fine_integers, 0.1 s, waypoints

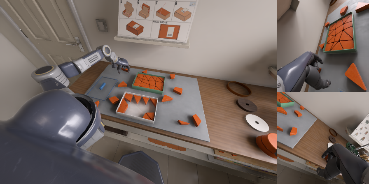R 383 -378 172, 0 0 -100, 98 18 0, 21, tips 15 21 124, 15 72 126, 6 44 74, -10 40 66, -22 39 59. L 559 473 99, 10 15 -98, -85 53 0, 38, tips 15 -10 124, 15 -83 125, 7 -44 74, -10 -40 66, -22 -39 60. Base. Head 32 50. Camera 97 42 576, 54 34 -77, 53 -85 0
38273,-37757,17150,-20168,-24085,15,2145,1519,2143,12411,1548,7217,12568,611,4360,7428,-971,4004,6606,-2162,3890,5933,55867,47323,9907,-14464,26085,1241,3839,1506,-1031,12435,1477,-8340,12538,664,-4400,7365,-1027,-4021,6575,-2179,-3873,5975,0,0,0,5641,8719

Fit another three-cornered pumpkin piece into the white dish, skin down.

38300,-37832,17146,-20158,-24073,-4,2088,1525,2126,12409,1540,7282,12491,598,4308,7442,-977,4003,6586,-2129,3898,5894,63976,53437,8923,-16699,22184,1071,3912,1516,-957,12435,1479,-8358,12539,665,-4336,7276,-1039,-4028,6471,-2151,-3869,5983,-5,13,1,5655,8719
